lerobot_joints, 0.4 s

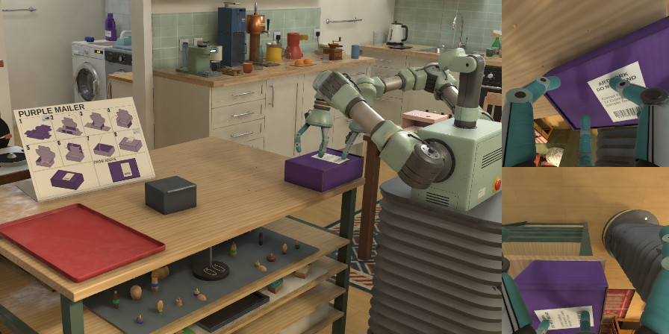R joints 119 36 -113 106 -99 97 64, 471 -184 962, 0 -3 -100, -86 50 -1, 142, tips 0 -108 127, 93 53 131, -95 55 129. L joints 118 -5 -120 60 -92 109 -67, 551 -1 992, -1 22 -98, 7 -97 -22, 83, tips 0 49 146, 44 -25 147, -43 -25 147. Torso joints 275. Base. Camera -669 1713 1587, 63 -71 -30, -74 -67 3
{"right_j1.pos": 119.0, "right_j2.pos": 36.0, "right_j3.pos": -113.1, "right_j4.pos": 105.8, "right_j5.pos": -99.0, "right_j6.pos": 96.6, "right_j7.pos": 64.1, "right_grip.pos": 100, "right_thumb_x.pos": 0.0, "right_thumb_y.pos": -108.0, "right_thumb_z.pos": 127.5, "right_index_x.pos": 92.7, "right_index_y.pos": 53.3, "right_index_z.pos": 130.8, "right_middle_x.pos": -95.1, "right_middle_y.pos": 54.7, "right_middle_z.pos": 128.9, "left_j1.pos": 117.9, "left_j2.pos": -5.3, "left_j3.pos": -120.1, "left_j4.pos": 59.8, "left_j5.pos": -91.7, "left_j6.pos": 109.4, "left_j7.pos": -66.6, "left_grip.pos": 59, "left_thumb_x.pos": 0.0, "left_thumb_y.pos": 48.6, "left_thumb_z.pos": 146.2, "left_index_x.pos": 43.5, "left_index_y.pos": -25.0, "left_index_z.pos": 146.7, "left_middle_x.pos": -43.4, "left_middle_y.pos": -25.0, "left_middle_z.pos": 146.8, "t1.pos": 274.7, "forward.pos": 0.0, "left.pos": 0.0, "turn_left.pos": 0.0}

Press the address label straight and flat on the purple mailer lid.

{"right_j1.pos": 118.8, "right_j2.pos": 35.1, "right_j3.pos": -113.0, "right_j4.pos": 105.5, "right_j5.pos": -99.0, "right_j6.pos": 96.7, "right_j7.pos": 64.6, "right_grip.pos": 100, "right_thumb_x.pos": 0.0, "right_thumb_y.pos": -109.0, "right_thumb_z.pos": 126.5, "right_index_x.pos": 95.2, "right_index_y.pos": 54.7, "right_index_z.pos": 128.2, "right_middle_x.pos": -95.4, "right_middle_y.pos": 55.2, "right_middle_z.pos": 128.5, "left_j1.pos": 117.2, "left_j2.pos": -6.4, "left_j3.pos": -121.1, "left_j4.pos": 58.9, "left_j5.pos": -92.0, "left_j6.pos": 110.0, "left_j7.pos": -67.2, "left_grip.pos": 64, "left_thumb_x.pos": 0.0, "left_thumb_y.pos": 61.0, "left_thumb_z.pos": 147.3, "left_index_x.pos": 43.8, "left_index_y.pos": -25.2, "left_index_z.pos": 146.7, "left_middle_x.pos": -43.7, "left_middle_y.pos": -25.0, "left_middle_z.pos": 146.7, "t1.pos": 274.4, "forward.pos": 0.0, "left.pos": 0.0, "turn_left.pos": 0.0}
